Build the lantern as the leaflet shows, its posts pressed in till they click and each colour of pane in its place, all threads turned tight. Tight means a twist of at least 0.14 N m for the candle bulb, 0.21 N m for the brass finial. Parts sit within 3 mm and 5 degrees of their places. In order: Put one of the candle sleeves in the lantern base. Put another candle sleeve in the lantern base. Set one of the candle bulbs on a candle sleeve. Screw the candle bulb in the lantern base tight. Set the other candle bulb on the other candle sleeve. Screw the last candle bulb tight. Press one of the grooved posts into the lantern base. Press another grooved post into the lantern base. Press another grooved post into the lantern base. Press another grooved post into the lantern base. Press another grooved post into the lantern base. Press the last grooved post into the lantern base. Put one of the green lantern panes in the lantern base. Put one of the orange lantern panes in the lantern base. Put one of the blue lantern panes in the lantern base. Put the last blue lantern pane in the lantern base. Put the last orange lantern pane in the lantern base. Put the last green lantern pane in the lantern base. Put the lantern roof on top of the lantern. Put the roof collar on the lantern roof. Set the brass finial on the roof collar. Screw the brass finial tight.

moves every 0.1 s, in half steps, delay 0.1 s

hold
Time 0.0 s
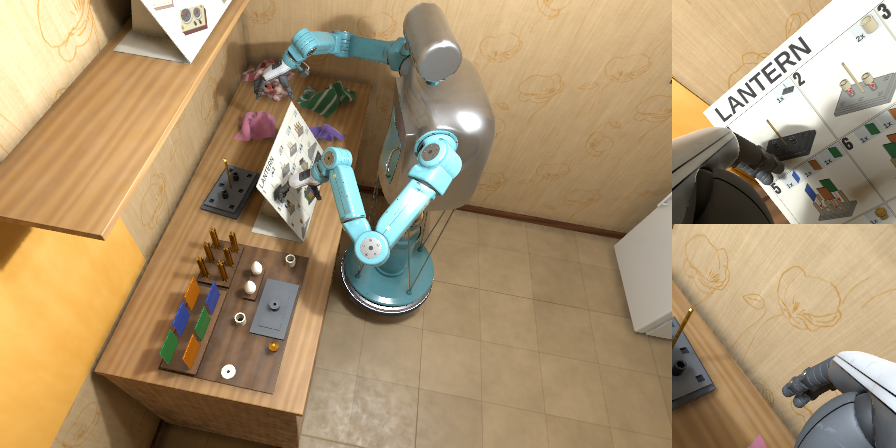C555 R462742560500600500400500497096t515488623i523605624m506606625e521725618 L490769468500600500600500503096t515512623i521394624m504394625e542744405

hold
Ri501500500
Ri502500500m501500500
Rm502500500
Rm502500500
hold
Ri501500500
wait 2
L506486501
L514466500
L522440500
L530420501e470456499
L534406504e461424492
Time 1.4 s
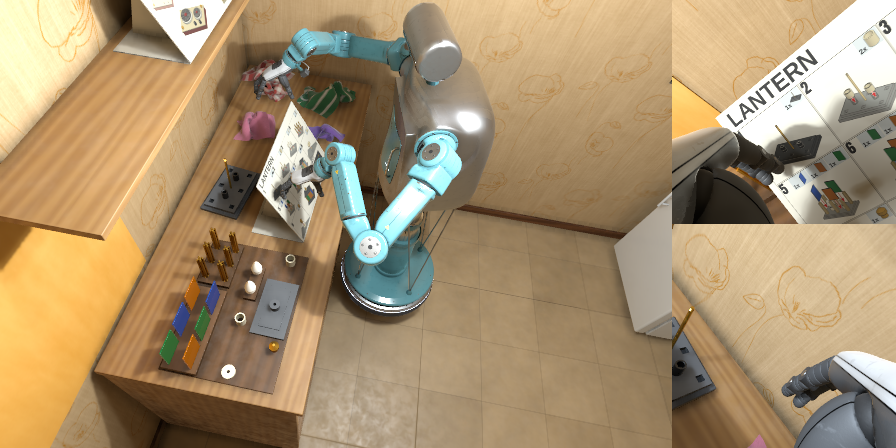C555 R462742560500600500400500497096t515488623i524605624m506606625e521725618 L491765468500600500600500503096t515512623i521394624m504394625e540742405

L536404502e461402488
L536404500e469394489
L536406500e479392488
L530418501e487404494
L524436501e494424495
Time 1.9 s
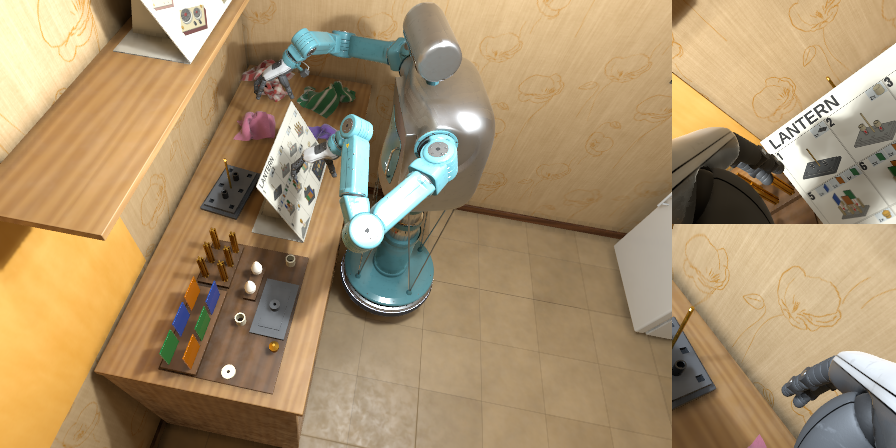C555 R462742560500600500400500497096t515488623i524605624m506606625e521725618 L501739469499600500600501503096t515512623i521394624m504394625e532719402

L514462502e498452498
L506482501e500478498
L500496500e500494500
hold
hold
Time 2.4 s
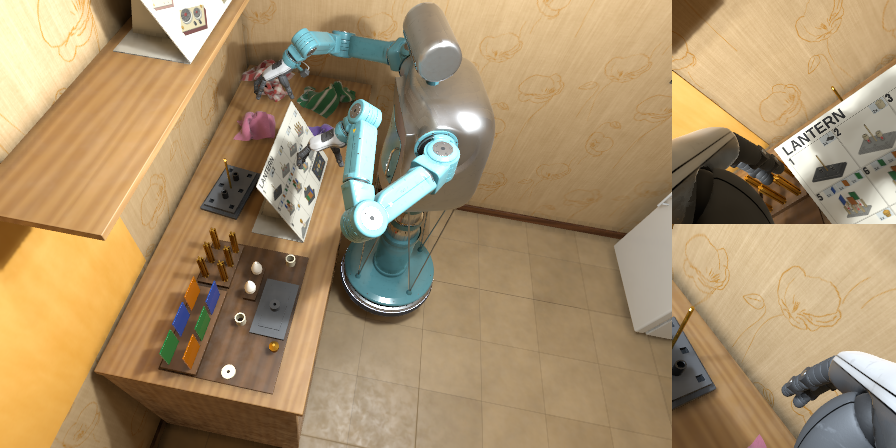C555 R462742560500600500400500497096t515488623i524605624m506606625e521725618 L505729469500600500600500503096t515512623i521394624m504394625e531708401

R500498500 L500498500
R500486500e501506488 L502486500e497502508
R502470500e503504476 L502470500e496498514
R502460500e505496472 L500460500e498490514
R502462500e505494472 L500464500e501484510
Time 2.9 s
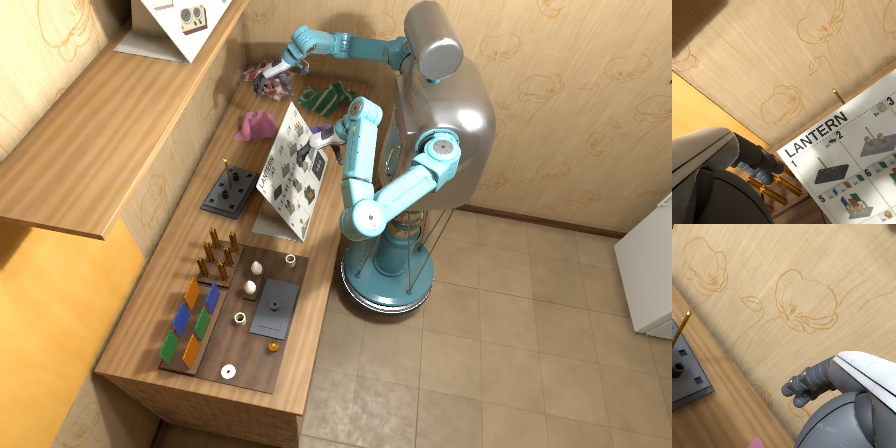C555 R462739560500600500400500496096t515488623i524605624m506606625e521726615 L505726469500600500600500503096t515512623i521394624m504394625e531707403

R498476500e503504472 L498476500e501486506
Re500514478 L498492500
hold
hold
hold
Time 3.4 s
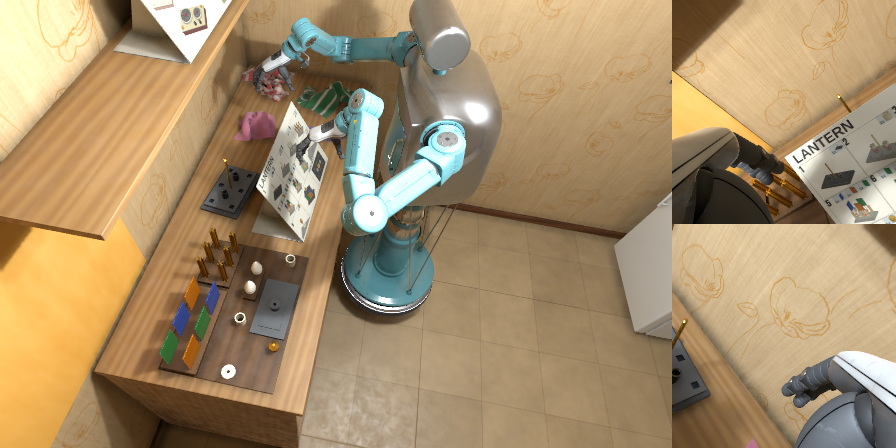C555 R462734560500600500400500497096t515488623i524605624m506606625e522727610 L505721469500600500600500503096t515512623i521394624m504394625e531705404

hold
hold
B501504507
B502513522
B504524539
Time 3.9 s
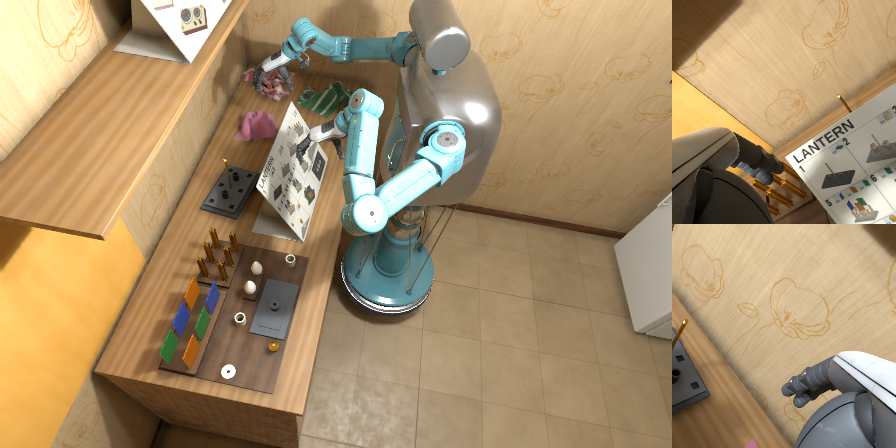C555 R462734559500600500400500496096t515488623i524605624m506606625e521727609 L505721468500600500600500504096t515512623i521394624m504394625e532705403

B505534553
B506539562
B506540565
B505538561
B504533552
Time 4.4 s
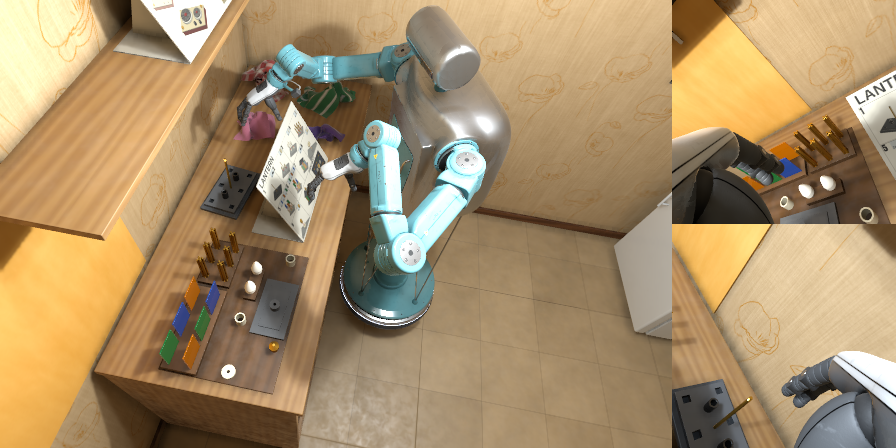C555 R455734513500600500403500476096t515488623i524605624m506606625e503727574 L515721432500600500597500524096t515512623i521394624m504394625e554705375

B504524539
B503513523
B502505511
B505507515
B511516531
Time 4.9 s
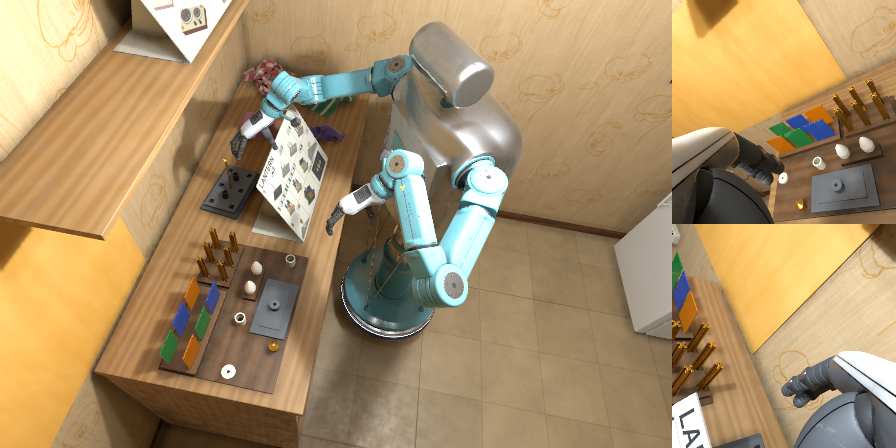C555 R455734483500600500407500464096t515488623i524605624m506606625e495727549 L525721411500600500593500536096t515512623i521394624m504394625e571705359

B517525548
B520532559
B522535564
B521534563
B519529556
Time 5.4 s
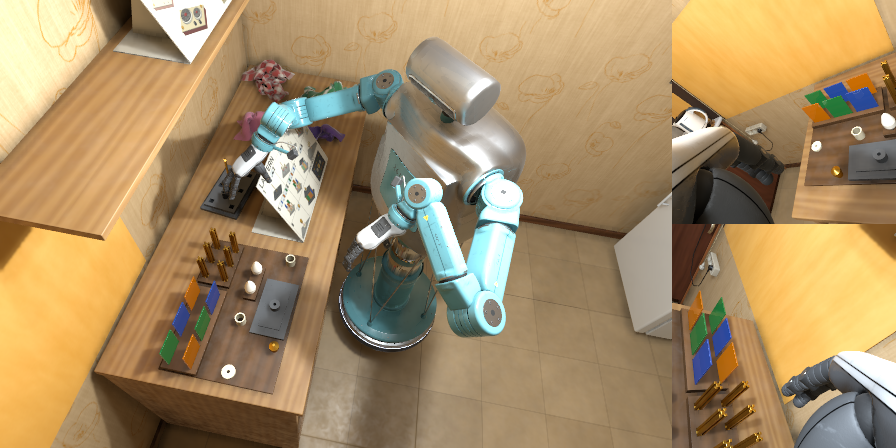C555 R455734442500600500415500448096t515488623i524605624m506606625e482727514 L536721383500600500585500552096t515512623i521394624m504394625e592705340

B515523544
B510514528
B504505511
hold
hold
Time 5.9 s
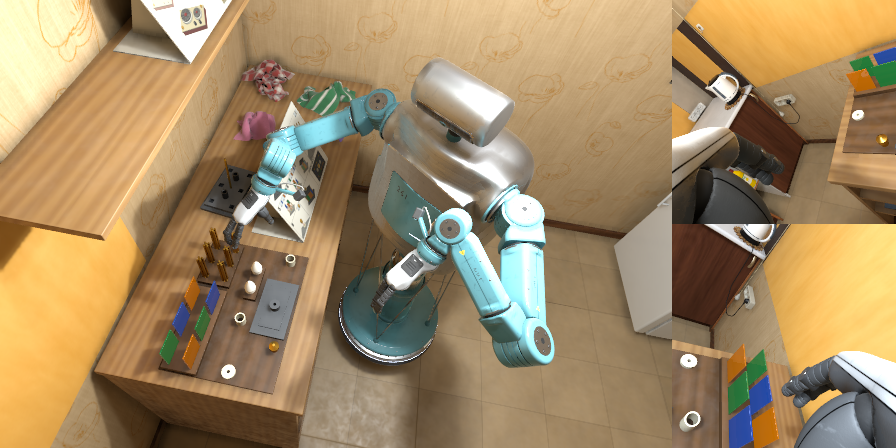C555 R460734409500600501423500436096t515488623i524605624m506606625e477727485 L549721363500600500577500564096t515512623i521394624m504394625e610705328

hold
hold
hold
hold
hold
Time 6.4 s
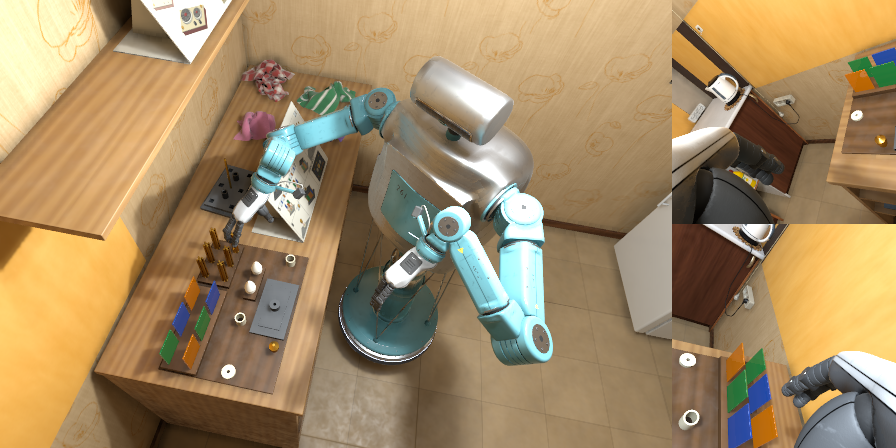C555 R460734410500600500423500436096t515488623i524605624m506606625e477727486 L549721364500600500577500564096t515512623i521394624m504394625e609705329

hold
E497500
E479502
E449505
E415508
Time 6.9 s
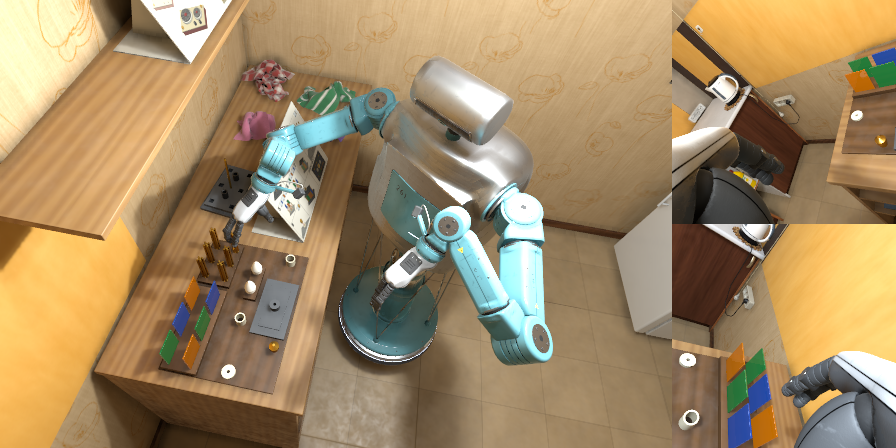C555 R460734410500600500423500436096t515488623i524605624m506606625e477727486 L549721364500600500577500564096t515512623i521394624m504394625e609705329

E389511
E378512
E385511
E408509
E443505
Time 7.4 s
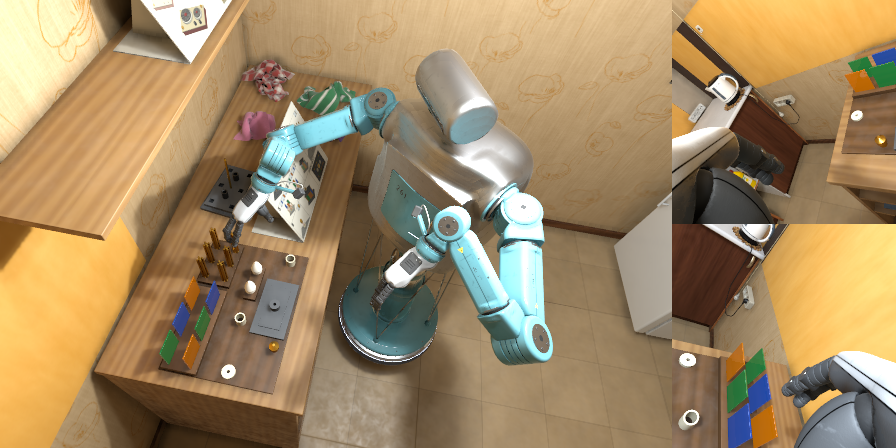C555 R460734410500600500423500436096t515488623i524605624m506606625e477727486 L549721364500600500577500564096t515512623i521394624m504394625e609705329

hold
hold
hold
hold
hold
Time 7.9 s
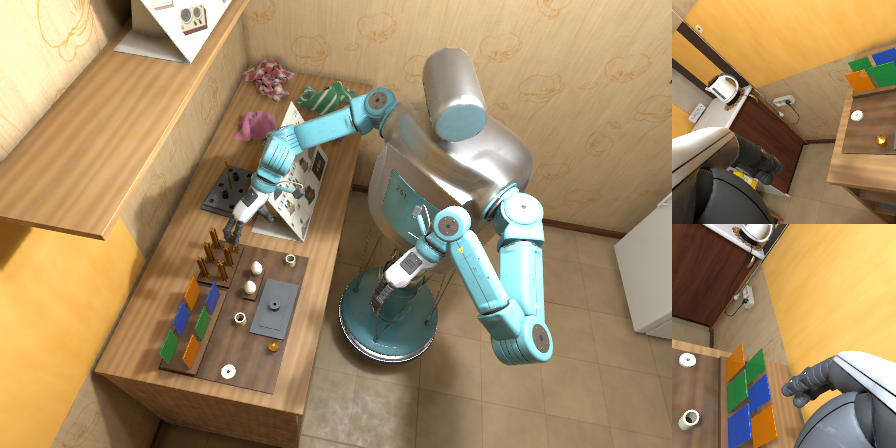C555 R460734410500600500423500436096t515488623i524605624m506606625e477727486 L549721364500600500577500564096t515512623i521394624m504394625e609705329

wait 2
R502502498
R506504494500502500500
R512510488500502502500e498494498
R518514482500504504500e494488500
R522520480498506504500e494484500
R528528478498508504500e496486498
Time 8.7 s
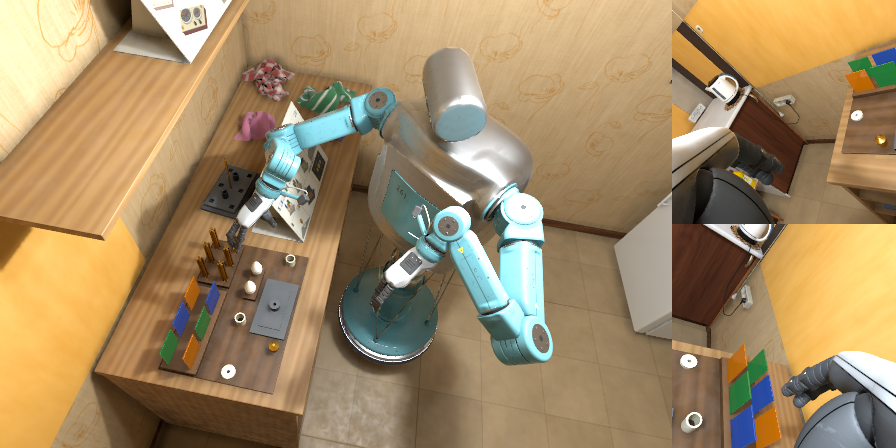C555 R463736407498600500421499438096t515488623i524605624m506606625e477726485 L549721364500600500577500564096t515512623i521394624m504394625e609705329

R534536476498508504500e494482496
R538546478498508504500e494480496
R538554482498510502500e494480498
R538562490498512502500e494478498
R536570498498512502500e492476500
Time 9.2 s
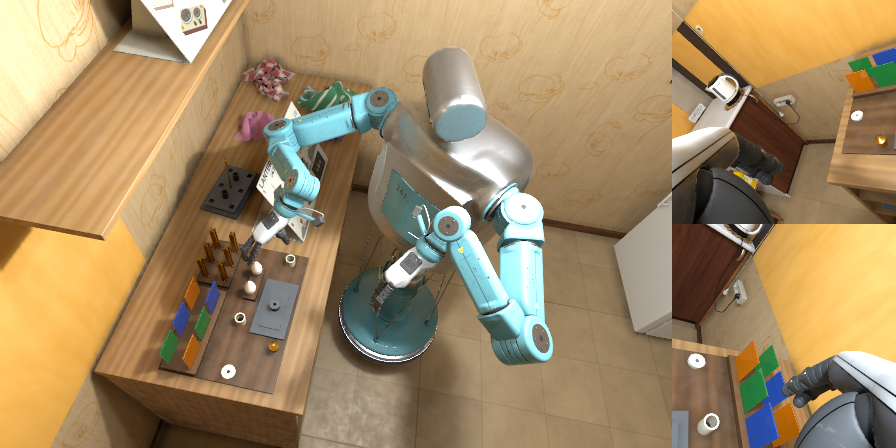C555 R472747402495600499417495445096t515488623i524605624m506606625e475721484 L549721364500600500577500564096t515512623i521394624m504394625e609705329

R534576508498512500500e492474502
R530580518498512498500e492474504
R526582530498514498500e494476506
R522582542498516498500e494476506
R516578550500516496500e494474508
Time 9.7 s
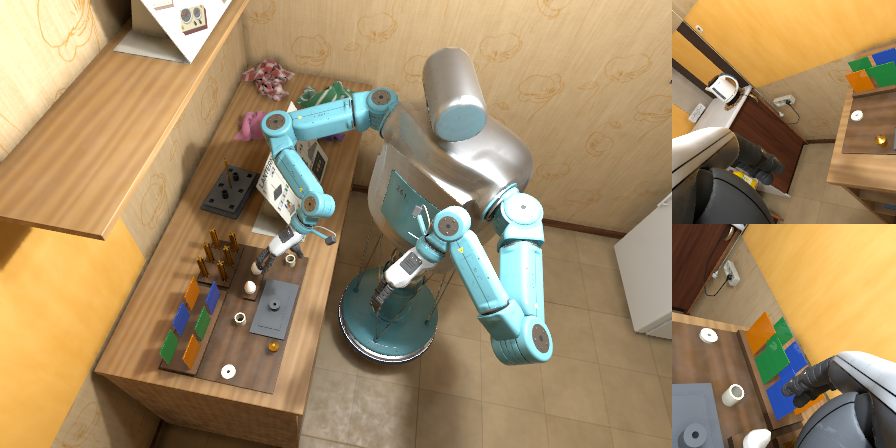C555 R480768406494600498411494455096t515488623i524605624m506606625e473715485 L549721364500600500577500564096t515512623i521394624m504394625e609705329

R510574556500516494500e494476510
R506568562502516494500e496478508
R504562564502516496500e496480508
R502550562502516496500e496480508
R500542556502516496500e496484508
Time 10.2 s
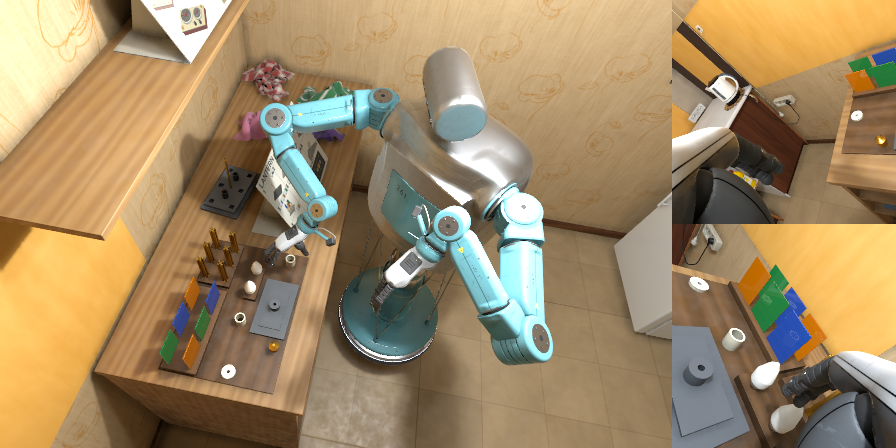C555 R482786422497600499405497468096t515488623i524605624m506606625e472709487 L549721364500600500577500564096t515512623i521394624m504394625e609705329

R498534548502514496500e496486508
R498524538502510498500e498488504
R498516528502506498500e500492502
R500508514e500496500
R500504506
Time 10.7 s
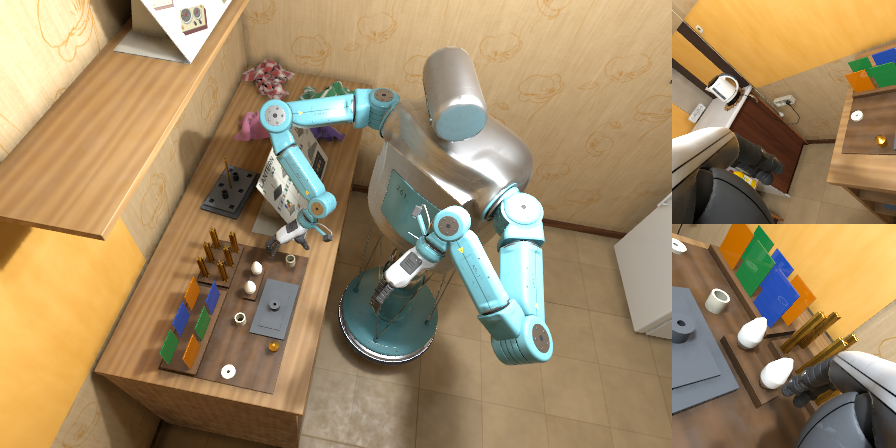C555 R482793432500600500403500477096t515488623i524605624m506606625e472706488 L549721364500600500577500564096t515512623i521394624m504394625e609705329

hold
hold
R500506500t500501500i500497501m500499500
R500514500t500506501i500490501m500493500e502518502
R500522500t500511501i500486501m500488500e504528504
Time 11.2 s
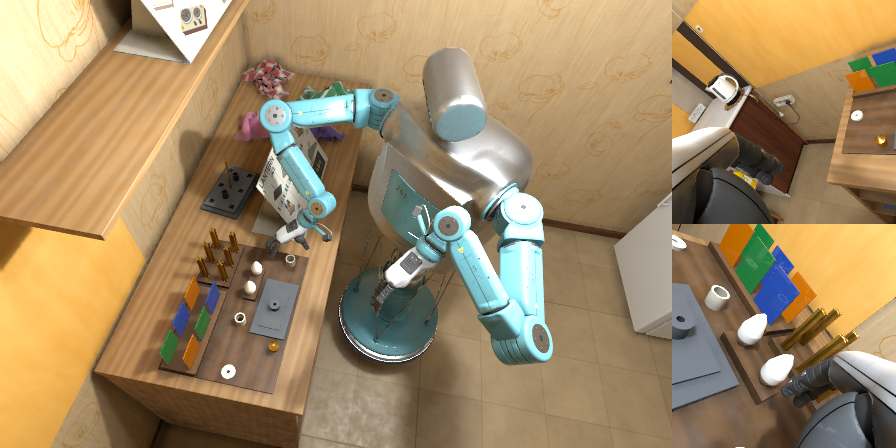C555 R482793432500600500403500478096t515488623i524605625m506606625e472706489 L549721364500600500577500564096t515512623i521394624m504394625e609705329

R500526500500502500500t500515501i500488500m500488500e504530504
R502530500t500513500i500489500m500488500e504528500
R502534500t500512500i500489500m500488500e506532502
R502530500t500506500i500495500m500488500e506532506
R500526500t500506500i500496500m500495500e506528506
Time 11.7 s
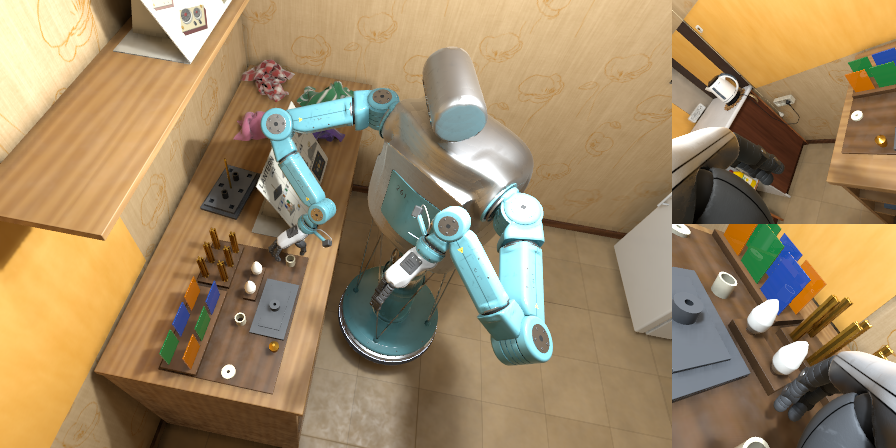C555 R482801432500600500402500478065t515507624i524585626m506588625e473713489 L549721364500600500577500564096t515512623i521394624m504394625e609705329

R500522502t500504500i500497500m500495500e504520504
R500518500t500504500
R500516500t500503500
R500516500t500510499i500495499m500495499
R500518500t500501500i500499500m501500500
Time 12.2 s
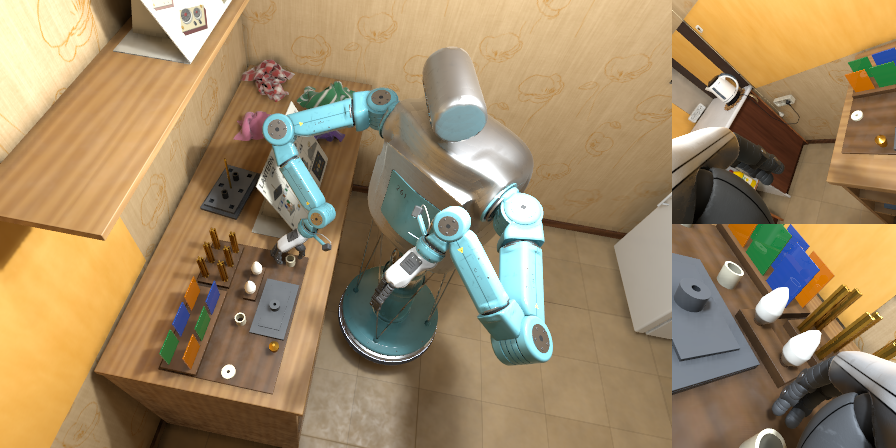C555 R482806432500600500402500478050t515514624i524579626m506579625e474718490 L549721364500600500577500564096t515512623i521394624m504394625e609705329

R500518500i500501500m500501500
R500514500
R500512500m500501500
hold
hold
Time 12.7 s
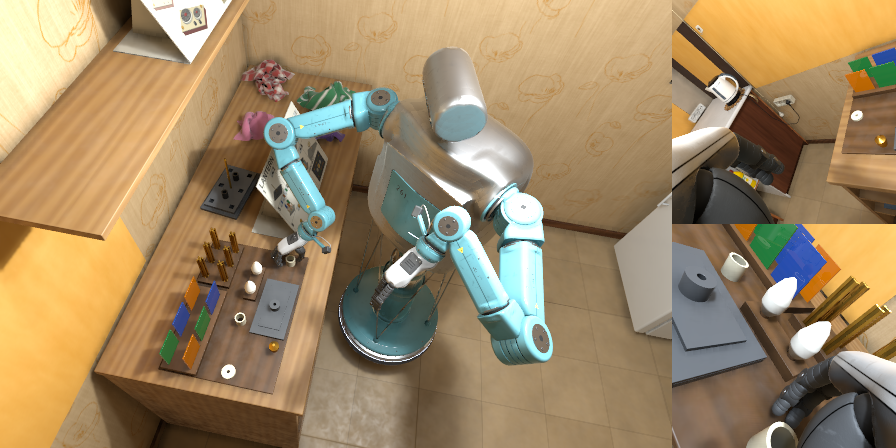C555 R482810433500600500402500478049t515515624i524579625m506579625e475721489 L549721364500600500577500564096t515512623i521394624m504394625e609705329

R500500500
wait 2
Rt500505500i500495500m500495500
hold
Rt500505500i500495500m500495500
R500502500t500504500i500495500m500495500
Rt500504500i500495500m500495500
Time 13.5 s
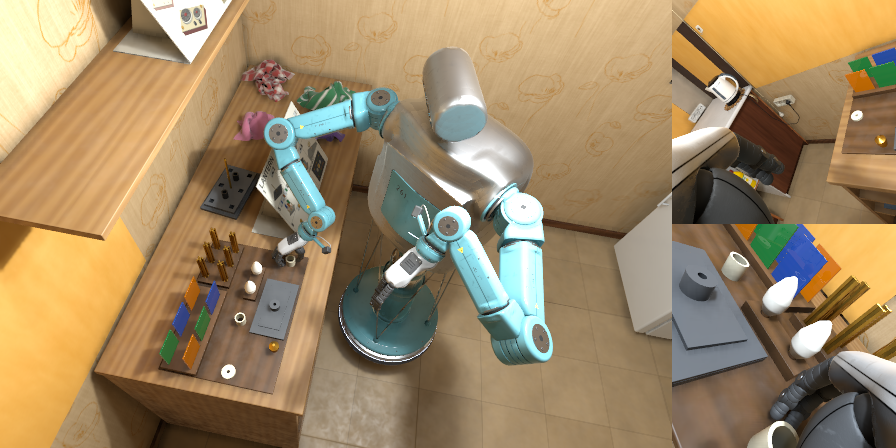C555 R482810433500600500402500478039t515520624i524574625m506574625e475721489 L549721364500600500577500564096t515512623i521394624m504394625e609705329

Rt500504500i500495500m500495500
Rt500504500i500495500m500495500
Rt500504500i500495500m500495500
Rt500504500i500495500m500495500
Rt499500500i500495500m500501500
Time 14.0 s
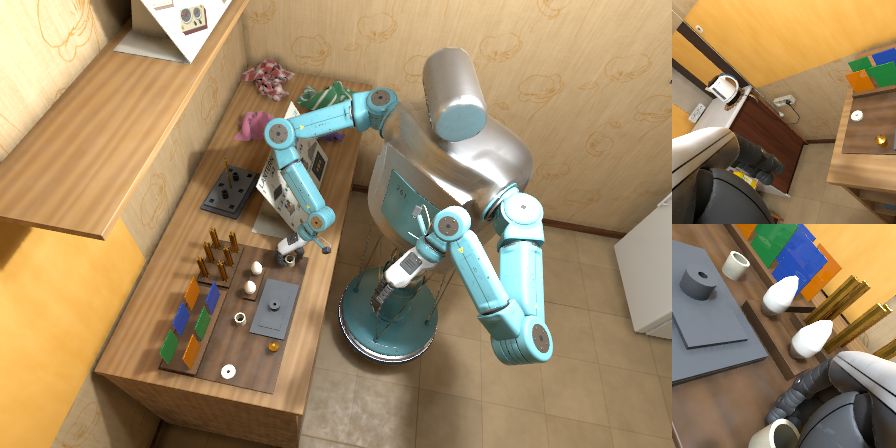C555 R482811433500600500402500478028t516524625i524567626m506567625e475721489 L549721364500600500577500564096t515512623i521394624m504394625e609705329

Rt500504499i500499499m500499499
Rt500509498i499497499m500496498
Rt501512498
Rt501510498i499496499m500495499
Ri499495499
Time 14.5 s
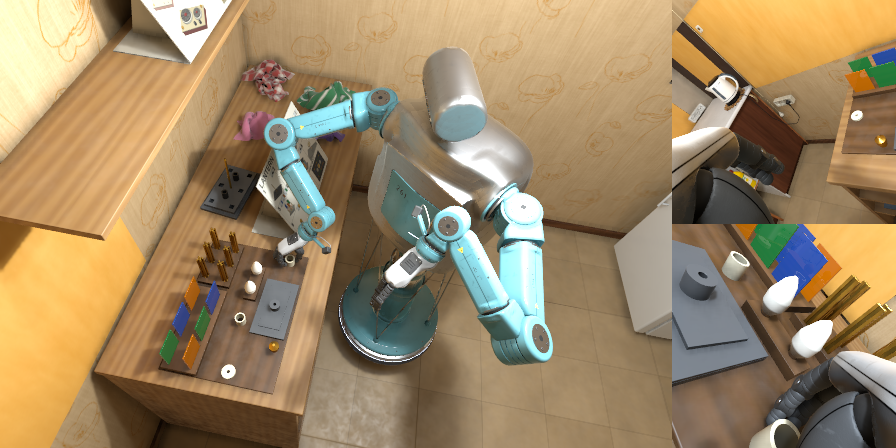C555 R482811433500600500402500478025t515526624i524565626m507567625e475721489 L549721364500600500577500564096t515512623i521394624m504394625e609705329

R500496500
R498478500m499494498
R494456502
R480434508e486452524
R462420514e484436540
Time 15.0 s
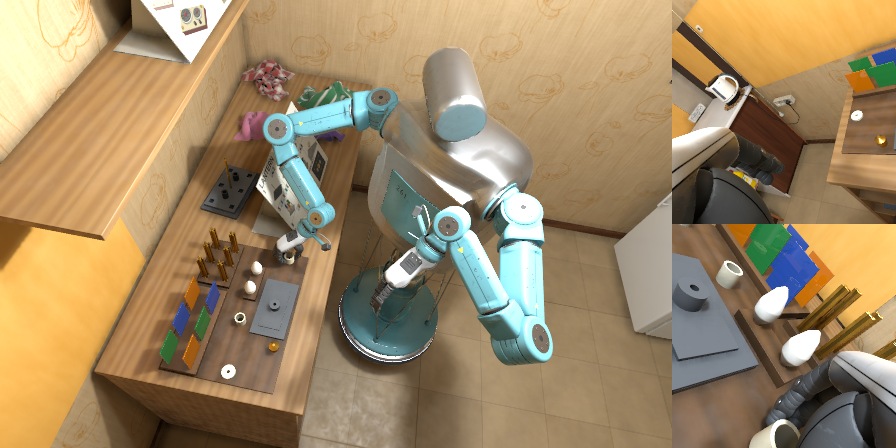C555 R482806433500600500402500478025t515526624i524565626m506566625e474719490 L549721364500600500577500564096t515512623i521394624m504394625e609705329

R442420522
R428426528
R420434532
R416440532t501510497
R412446532t501509498e510460560
